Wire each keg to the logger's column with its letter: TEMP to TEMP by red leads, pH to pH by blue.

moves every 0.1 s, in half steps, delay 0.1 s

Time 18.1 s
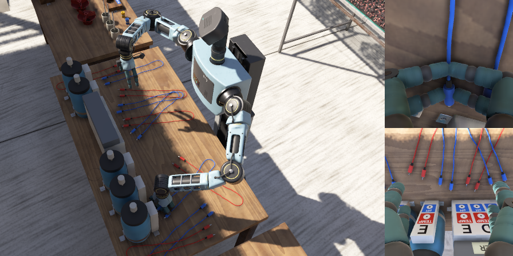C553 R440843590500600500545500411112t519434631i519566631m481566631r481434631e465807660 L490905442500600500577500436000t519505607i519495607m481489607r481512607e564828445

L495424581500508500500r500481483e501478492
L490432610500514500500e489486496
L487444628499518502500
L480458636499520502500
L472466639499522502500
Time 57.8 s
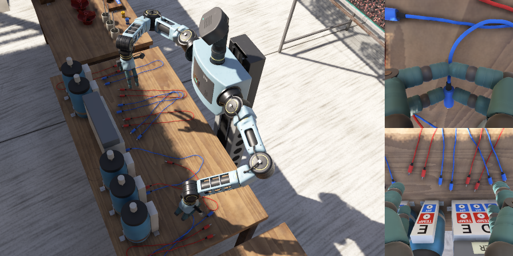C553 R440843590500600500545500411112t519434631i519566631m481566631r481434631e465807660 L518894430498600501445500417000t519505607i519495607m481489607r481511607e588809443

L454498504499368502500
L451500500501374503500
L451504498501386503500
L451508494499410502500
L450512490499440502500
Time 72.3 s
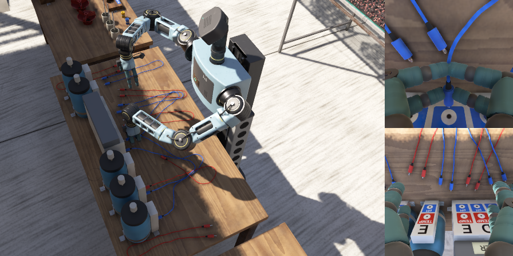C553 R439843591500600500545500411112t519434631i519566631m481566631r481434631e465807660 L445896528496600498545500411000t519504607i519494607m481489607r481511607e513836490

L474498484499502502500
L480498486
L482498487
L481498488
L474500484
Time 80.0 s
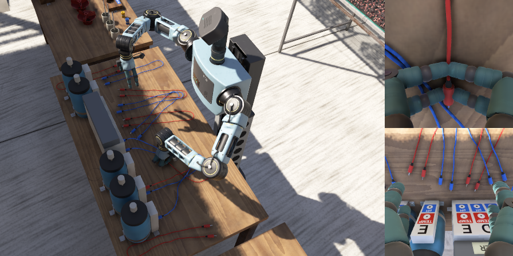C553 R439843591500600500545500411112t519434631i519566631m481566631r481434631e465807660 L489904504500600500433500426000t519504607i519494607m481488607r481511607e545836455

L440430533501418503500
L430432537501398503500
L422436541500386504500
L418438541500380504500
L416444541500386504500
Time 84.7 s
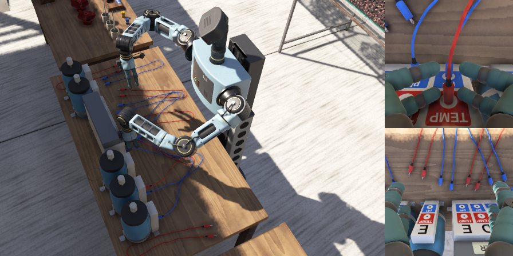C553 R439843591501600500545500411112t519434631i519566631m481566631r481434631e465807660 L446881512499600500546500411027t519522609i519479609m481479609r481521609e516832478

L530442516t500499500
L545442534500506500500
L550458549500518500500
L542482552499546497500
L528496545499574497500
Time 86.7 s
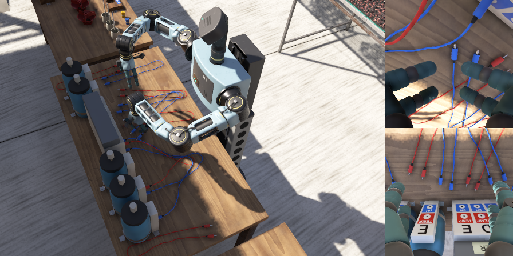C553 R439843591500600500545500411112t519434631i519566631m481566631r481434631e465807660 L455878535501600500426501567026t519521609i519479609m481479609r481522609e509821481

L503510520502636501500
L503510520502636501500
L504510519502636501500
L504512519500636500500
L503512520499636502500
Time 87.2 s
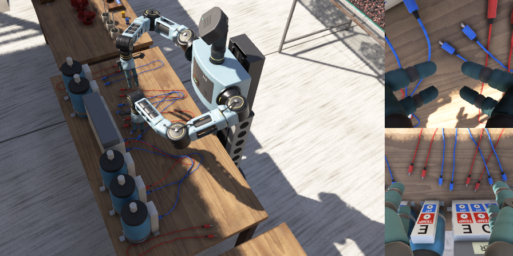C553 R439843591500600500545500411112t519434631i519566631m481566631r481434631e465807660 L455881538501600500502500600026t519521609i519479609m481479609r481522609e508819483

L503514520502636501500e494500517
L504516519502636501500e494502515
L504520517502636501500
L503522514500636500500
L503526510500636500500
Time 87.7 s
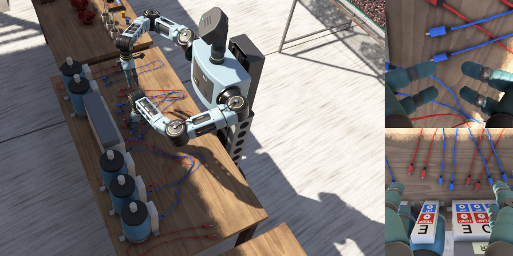C553 R439843591500600500545500411112t519434631i519566631m481566631r481434631e465807660 L456885543500600500587500549026t519521609i519479609m481479609r481522609e506818486

L502528505500634500500
L503528503502624501500
L502530501502608501500
L503538499502578501500
L503544499500548500500
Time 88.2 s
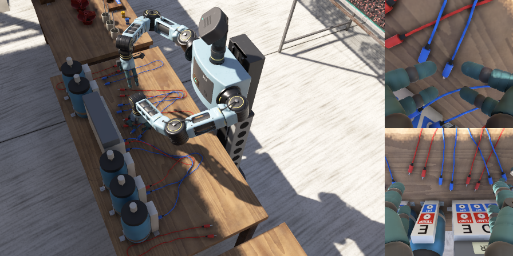C553 R439843591500600500545500411112t519434631i519566631m481566631r481434631e465807660 L456891544500600500595500470026t519521609i519479609m481479609r481522609e506819488

L503534499
hold
L503506499
hold
hold
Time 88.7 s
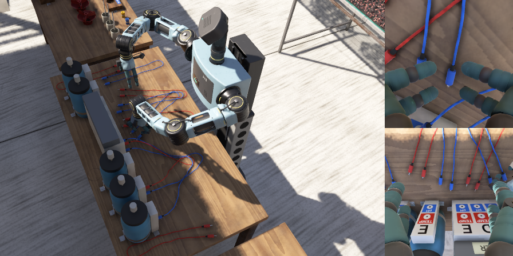C553 R439843591500600500545500411112t519434631i519566631m481566631r481434631e465807660 L456895543500600500592500461026t519521609i519479609m481479609r481522609e506821489

hold
L508520497500512500500t500498499i500503499m500503499r500497499
L511540494500522500500t500494497i500509495m500509495r500491495
L511554494500528500500t500497499i500505498m500505498r500495498
L508552495500526500500t500493496i500510494m500510494r500490494
L506542496502518501500t500502502i500497503m500497503r500503503
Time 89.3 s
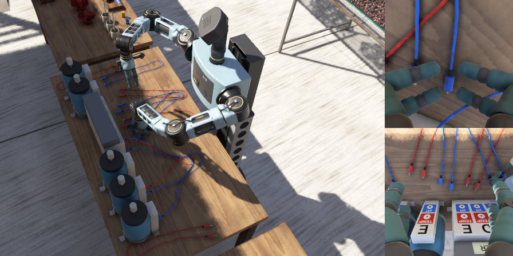C553 R439843591500600500545500411112t519434631i519566631m481566631r481434631e465807660 L456902543500600500587500451016t519517607i519485607m481485607r481516607e507824490

L505530498i500496503m500496503r500504503
L503516499501504503500
L503508499499502502500
hold
Li500498501m500497501
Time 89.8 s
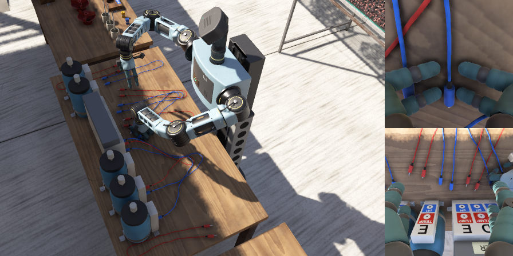C553 R440843591500600500545500411112t519434631i519566631m481566631r481434631e465807660 L457906543500600500584500445019t519518608i519483608m481483608r481517608e507825490

Lr500502501
Li500497501
Lt500496501i500504501m500504501r500496501
hold
Lt500496501
Lt500496501i500504501m500504501r500496501
Lt500496501i500504501m500504501r500496501
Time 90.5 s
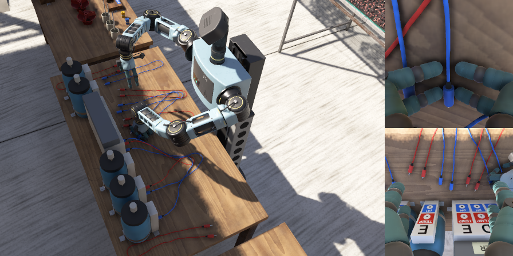C553 R440843591500600500545500411112t519434631i519566631m481566631r481434631e465807660 L457906543500600500584500445012t519514608i519486608m481485608r481514608e507825490

Lt500496501i500504501m500499501r500501501
Lt500495500i500505500
Lt500495500i500505500
Lt500495500i500505500
Lt500496501
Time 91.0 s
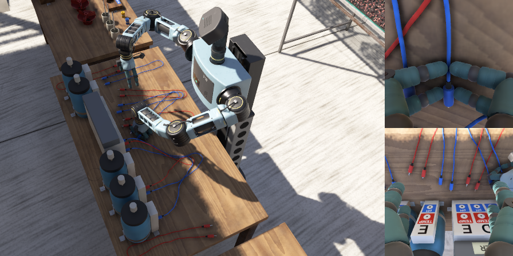C553 R440843591500600500545500411112t519434631i519566631m481566631r481434631e465807660 L457906543500600500584500445000t519507609i519492609m481486609r481514608e507825490

Lt500498499i500503498m500504498r500497498
Lt500493494i500512491m500513492r500487492
Lt500488489i500519483m500520484r500480484
Lt500487488i500520481m500520482r500480482
L510496508
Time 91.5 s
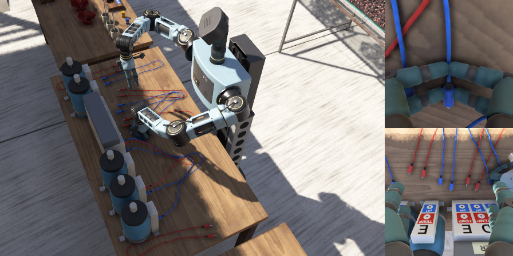C553 R439843591501600500545500411112t519434631i519566631m481566631r481434631e465807660 L457906543500600500584500445000t519505607i519494607m481488607r481511607e507825490

L523482528500498500500r500481483
L532470544500484500500
L533462547500460500500
L527456540500430500500
L523446530500404500500e500498500
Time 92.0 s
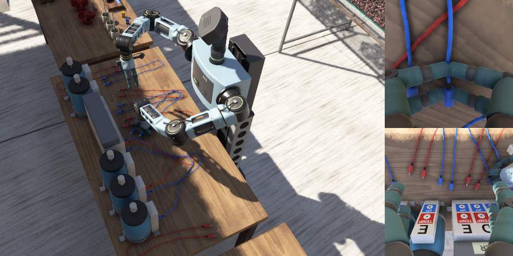C553 R439843591501600500545500411112t519434631i519566631m481566631r481434631e465807660 L461902549500600500590500456000t519505607i519494607m481489607r481511607e506824491

L516438519500384500500e499494497
L512434509500374500500e501494492
L509442493500370500500
L512456475500370500500
L514472458501370498500
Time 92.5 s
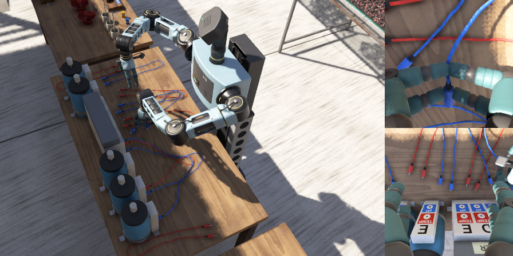C553 R439843591501600500545500411112t519434631i519566631m481566631r481434631e465807660 L464890551500600500594500534000t519505607i519494607m481489607r481511607e507823488

L514482447501370498500
L514490446501370498500
L514492446498368499500
L514494447498368499500
L514496447499368497500
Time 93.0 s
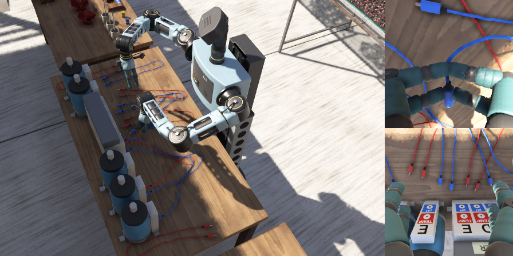C553 R439843591501600500545500411112t519434631i519566631m481566631r481434631e465807660 L466887541501600500531500595000t519505607i519494607m481489607r481511607e511825479

L514496447501370498500e531524465
L513498449501370498500
L514498447500370500500
L515498450500370500500
L513498449500370500500i500517483
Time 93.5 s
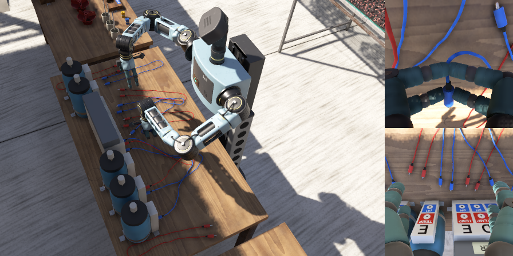C553 R439843591501600500545500411112t519434631i519566631m481566631r481434631e465807660 L468887531501600501444499583000t519505607i519495607m481489607r481511607e518829471

L515500450501370498500
L514500447501368498500
L514500447501368498500
L514500447501370498500
L514500446500370500500
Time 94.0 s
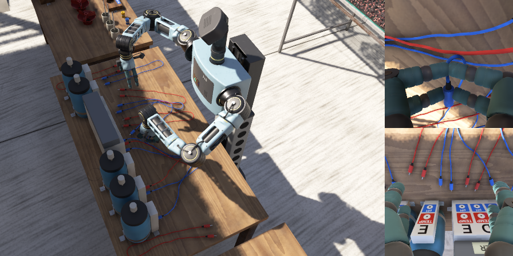C553 R439843591501600500545500411112t519434631i519566631m481566631r481434631e465807660 L470887521500600503400500506000t519505607i519495607m481488607r481511607e526833465

L514500446500370500500
L514500446500370500500
L515502444500370500500
L516502442500370500500
L517502440500368500500
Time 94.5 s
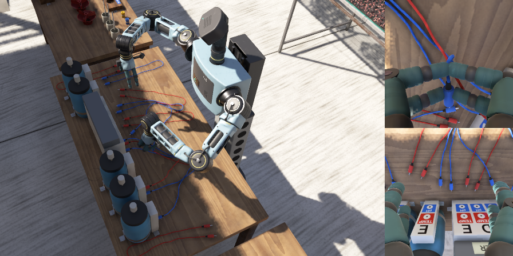C553 R439843591501600500545500411112t519434631i519566631m481566631r481434631e465807660 L472887510498600502433500425000t519505607i519495607m481488607r481511607e534837461

L516504436500368500500
L517506434500372500500
L518508432500378500500
L514516437499394502500
L508530445499416502500
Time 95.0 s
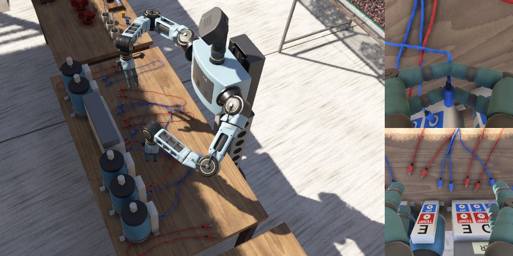C553 R439843591501600500545500411112t519434631i519566631m481566631r481434631e465807660 L475888497497600500516500401000t519505607i519495607m481489607r481511607e543840458

L493540457499446502500
L475544465500470500500
L470536473
L476522484
hold
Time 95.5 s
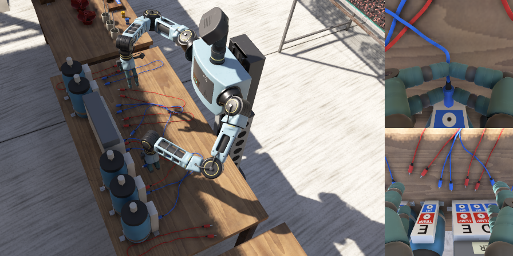C553 R439843591500600500545500411112t519434631i519566631m481566631r481434631e465807660 L472895489497600499546500411000t519505607i519495607m481489607r481511607e543842459

hold
hold
hold
hold
hold
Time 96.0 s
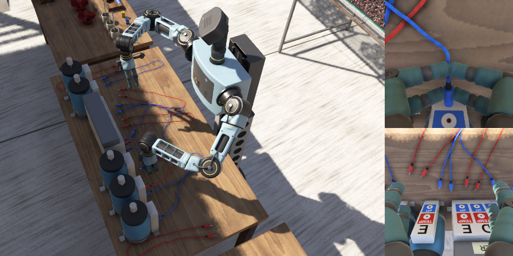C553 R440843591500600500545500411112t519434631i519566631m481566631r481434631e465807660 L471896489497600499546500411000t519505607i519495607m481489607r481511607e543842460

hold
hold
hold
L486498491500502500500
L471496480
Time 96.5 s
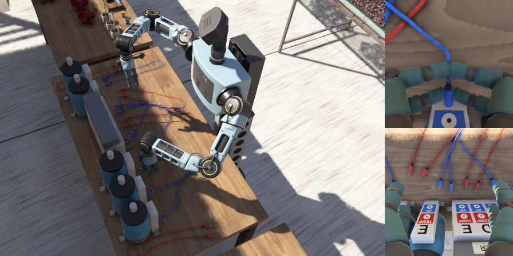C553 R439843591500600500545500411112t519434631i519566631m481566631r481434631e465807660 L471896488497600499546500411000t519505607i519495607m481489607r481511607e543842460

L464496478500504500500
L469496482
L476498484500502500500
L479498488
L483498489
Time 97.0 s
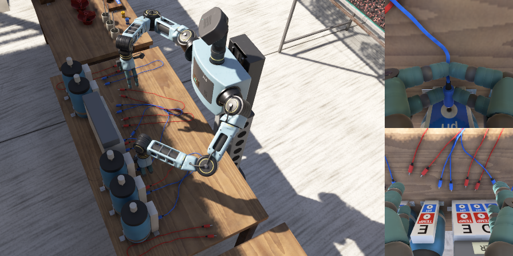C553 R439843591500600500545500411112t519434631i519566631m481566631r481434631e465807660 L464896485497600499544500410000t519505607i519495607m481489607r481511607e538840461

L483498489
L478498485
L472500483
hold
hold
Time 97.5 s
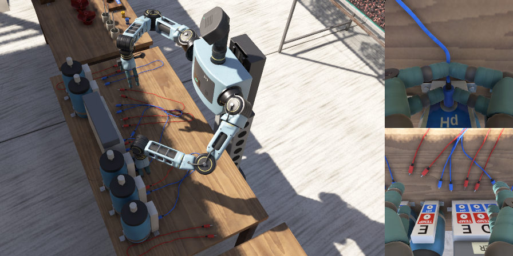C553 R440843591500600500545500411112t519434631i519566631m481566631r481434631e465807660 L462896483498600499544500410000t519505607i519495607m481489607r481511607e536840462

L495500496
L504500500
L506500502
hold
hold
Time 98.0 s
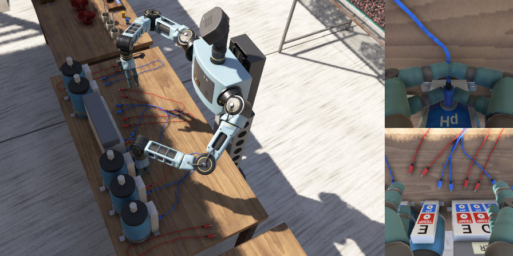C553 R439843591501600500545500411112t519434631i519566631m481566631r481434631e465807660 L462896483497600499544500410000t519505607i519495607m481489607r481511607e537840462

hold
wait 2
L500500500t500491492i500515486m500517486r500483486
L499500497t500500497i500504494m500508494r500492494
Lt500512501i500490500m500495500r500505500
L500500500t500516502i500484502m500491502r500510502
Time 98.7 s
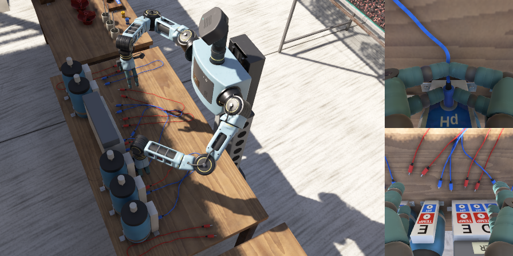C553 R440843591500600500545500411112t519434631i519566631m481566631r481434631e465807660 L462896483497600499544500410000t519506607i519495607m481488607r481512607e537840462

L500498500t500516503i500483503m500490502r500510502
L504492501t500508502i500485503m500492502r500509502
L517468506i500492502m500497501r500503501
L534440511t500499500i500499500
L562420507501500498500i500502500r500499500
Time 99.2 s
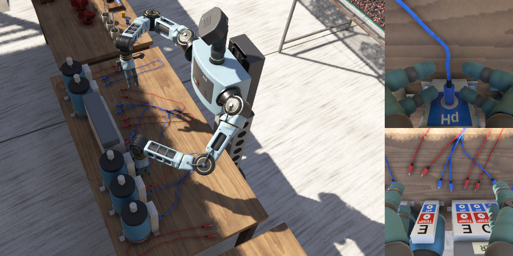C553 R439843591501600500545500411112t519434631i519566631m481566631r481434631e465807660 L462893484497600499544500410029t519522609i519476609m481478609r481522609e538839461

L587412497
L602410475
L606408457i500501500
L604408441501498496500
L600406434
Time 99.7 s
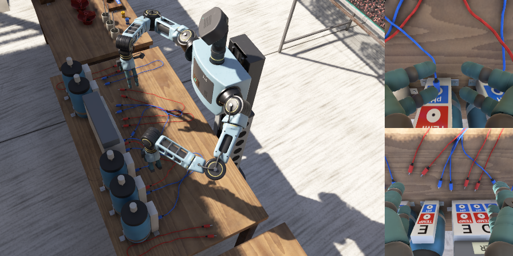C553 R439843591501600500545500411112t519434631i519566631m481566631r481434631e465807660 L479876481497600499544500410026t519521609i519479609m481479609r481521609e552833450

L598406428e591430453
L596402429501500496500e590422460
L592400433e587422469
L583398440501500496500e577428478
L565404452e554438487
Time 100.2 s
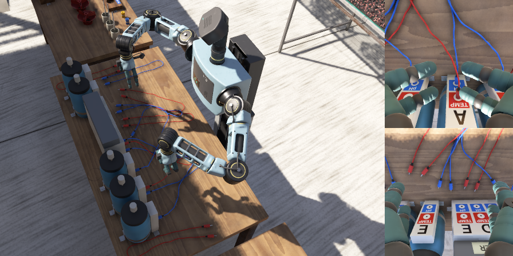C553 R440843590501600500545500411112t519434631i519566631m481566631r481434631e465807660 L498856467498600500545501411026t519521609i519479609m481479609r481521609e570819442

L544416468e536446490
L526442482e515462495
L514468492e508478497
hold
hold
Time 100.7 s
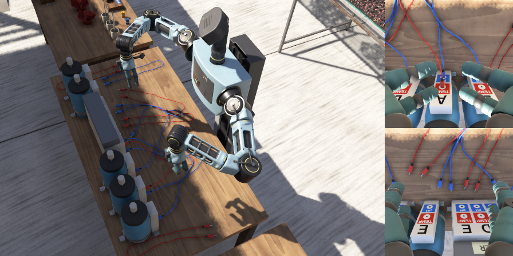C553 R440843590500600500545500411112t519434631i519566631m481566631r481434631e465807660 L505844461499600500545500411026t519521609i519479609m481479609r481521609e575812441

hold
hold
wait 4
B501504501
B504513502
L503500499 B507521503
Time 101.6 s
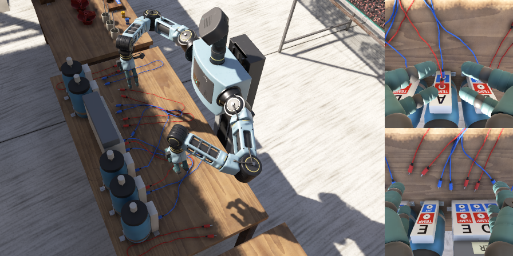C553 R440843590501600500546499411112t519434631i519566631m481566631r481434631e465807658 L505843461500600500545500411026t519521609i519479609m481479609r481521609e576811439

B507520503
B503511502
hold
L502492518498500499500
hold
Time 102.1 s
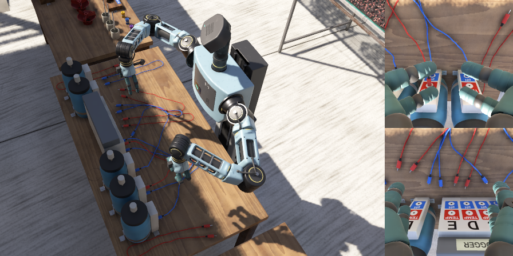C553 R441843581500600500546500411112t519434631i519566631m481566631r481434631e466807652 L508844452499600500546501411026t519521609i519479609m481479609r481521609e578811433

hold
hold
hold
hold
hold
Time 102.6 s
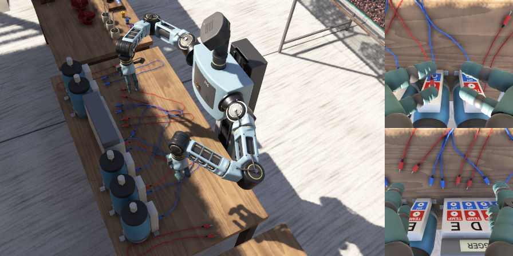C553 R441843581500600500546500411112t519434631i519566631m481566631r481434631e465807652 L507843453500600500546500411026t519521609i519479609m481479609r481521609e578811434

hold
hold
hold
hold
R503504499t500501500i500499500m500499500r500501500
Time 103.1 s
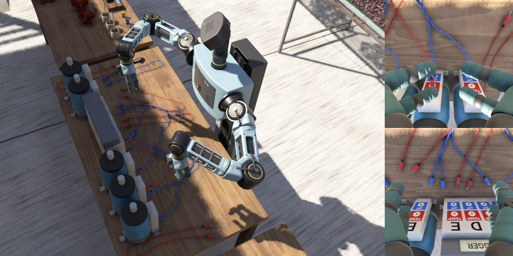C553 R441843582500600500546500411112t519434631i519566631m481566631r481434631e465807652 L507843453500600500546500411026t519521609i519479609m481479609r481521609e578811434

R500526494t500512500i500488500m500488500r500512500
R499556487500502500500
R495586479500504500500t500511500i500489500m500489500r500511500
R494606472499506502500t500510499i500490499m500490499r500510499
R492618469499510502500t500511498i500489499m500489499r500511499
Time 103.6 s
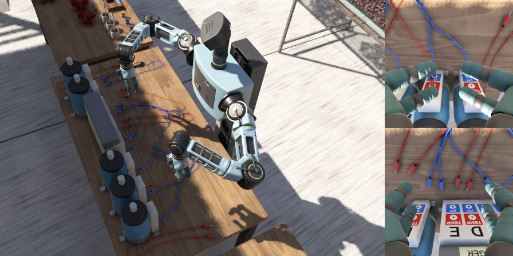C553 R440852579501600500545500411091t519447631i519554632m481554632r481446632e465811650 L507843453500600500546500411026t519521609i519479609m481479609r481521609e578811434

R493624467499512502500t500511494i500489496m500489496r500511496
R492626469499512502500t500514486i500488488m500488488r500512488
R494624470499512502500t500516483i500483482m500483482r500517482
R494622472499510502500t500513486i500485484m500485484r500515484
R495616474499508502500t500509490i500489488m500489488r500511488
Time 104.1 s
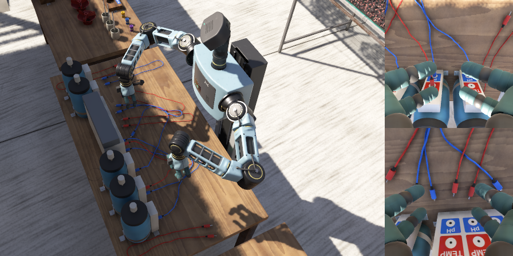C553 R438877573501600500538500408050t519468617i519534620m481534620r481466620e463821644 L507843453500600500546500411026t519521609i519479609m481479609r481521609e578811434

R497602480t500508494i500491492m500491492r500509492
R499582485t500499500i500500499m500500499r500500499
R499552491t500506497i500490495m500490495r500510495
Rt500503500i500498499m500498499r500502499
Rt500503499i500498498m500498498r500502498
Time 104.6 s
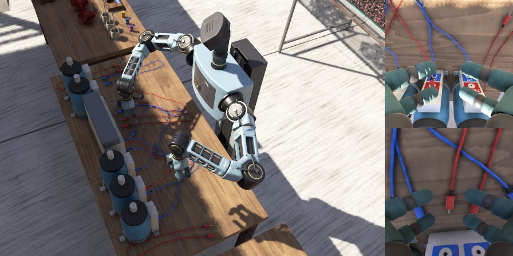C553 R437895569500600501536500407030t519477609i519523610m481523610r481477610e463827640 L507843453500600500546500411026t519521609i519479609m481479609r481521609e578811434

Rt500503499i500495498m500495498r500505498
Rt500501500i500499500m500499500r500501500
hold
R502510501500504500500t500501500i500499500m500499500r500501500
R505530498500510500500t500505497i500493496m500493496r500507496
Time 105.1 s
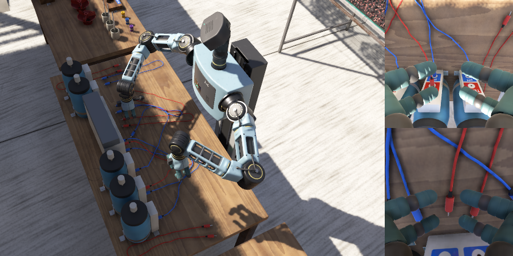C553 R437896569500600500536500407025t519480609i519520609m481520609r481480609e463827640 L507843453500600500546500411026t519521609i519479609m481479609r481521609e578811434

R506546496500516500500t500502499i500497499m500497499r500503499
R506552496499516502500t500505497i500492496m500492496r500508496
R506548496497514501500t500498502i500502502m500502502r500498502
R503538499t500498502
R502524501
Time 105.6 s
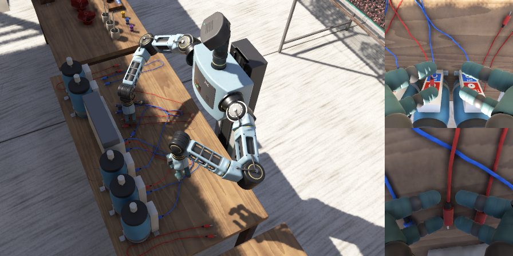C553 R438904568500600500527500404016t519483607i519515607m481515607r481485607e464831638 L507843453500600500546500411026t519521609i519479609m481479609r481521609e578811434

R502512501
hold
Ri500502501m500501501r500498501
Rm500502501
hold
Rt500504501i500496501m500496501r500504501
hold
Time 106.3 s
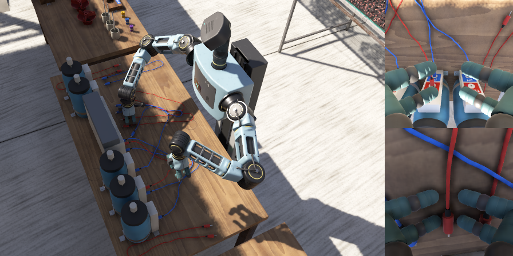C553 R438906568500600500526500403020t519482608i519518608m481518608r481482608e464831638 L508843453500600500546500411026t519521609i519479609m481479609r481521609e578811434

Rt500504501
Rt500504501i500496501m500495501r500504501
Rt500504500i500496500m500495500r500504500
Rt500505500i500495500m500501500r500499500
Rt500505500i500495500m500501500r500499500
